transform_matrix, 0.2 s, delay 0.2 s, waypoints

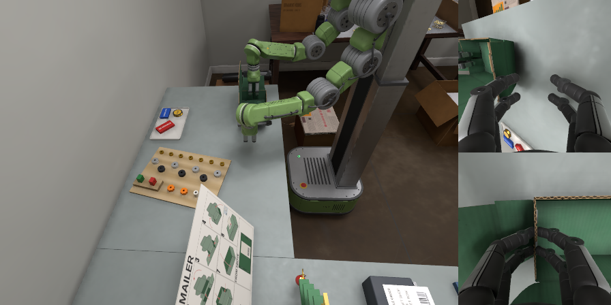R 462 -106 49, 1 0 -100, -1 100 0, 0, tips 18 -4 145, 18 9 144, -18 7 145, -18 -7 145. L 476 233 74, 0 -56 -83, 0 83 -56, 50, tips 18 33 147, 18 -33 147, -18 -33 146, -18 32 147. Base. Camera 450 1085 852, 11 -67 -73, -99 -7 -8
right matrix: -1.000 -0.006 0.010 0.462 -0.006 1.000 -0.004 -0.106 -0.010 -0.005 -1.000 0.049; gripper: 0.000; thumb: 0.018 -0.004 0.145; index: 0.018 0.009 0.144; middle: -0.018 0.007 0.145; ring: -0.018 -0.007 0.145
left matrix: -1.000 0.001 0.000 0.476 0.001 0.828 -0.561 0.233 -0.001 -0.561 -0.828 0.074; gripper: 0.050; thumb: 0.018 0.033 0.147; index: 0.018 -0.033 0.147; middle: -0.018 -0.033 0.146; ring: -0.018 0.032 0.147
base: 0.000 0.000 0.000

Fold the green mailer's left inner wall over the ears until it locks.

right matrix: -1.000 -0.011 -0.001 0.460 -0.011 1.000 -0.005 -0.106 0.001 -0.005 -1.000 0.042; thumb: 0.019 0.013 0.135; index: 0.018 -0.006 0.138; middle: -0.018 -0.004 0.141; ring: -0.018 0.004 0.140
left matrix: -1.000 0.001 -0.001 0.476 0.001 0.828 -0.561 0.196 0.000 -0.561 -0.828 0.090; thumb: 0.018 0.032 0.147; middle: -0.018 -0.032 0.147; ring: -0.018 0.033 0.147
